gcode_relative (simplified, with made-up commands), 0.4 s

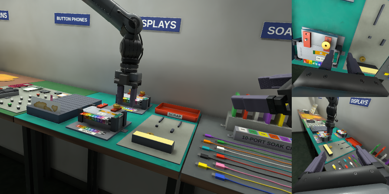R 173 -89 249, 69 68 -26, 72 -58 38, 94. L 382 284 104, 0 0 -100, -4 -100 0, 42. Base. Camera -270 28 316, 93 26 -25, 29 -95 10

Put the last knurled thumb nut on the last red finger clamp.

T2 G91 G1 X-4.9 Y-12.3 Z-2.9 A0.0 B0.0 C16.5 S42.1
